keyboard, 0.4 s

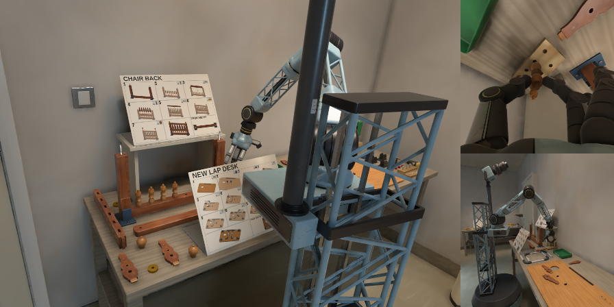R 56 620 1499, -27 96 2, -24 -5 -97, 19, tips 0 -23 175, 30 110 168, 0 19 177, -30 110 168. Base. Camera 1469, 2 35 93, 100 -6 0

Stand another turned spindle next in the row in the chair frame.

> d23 r50 s58 x15 index 0 -9 6 ring 0 -10 6
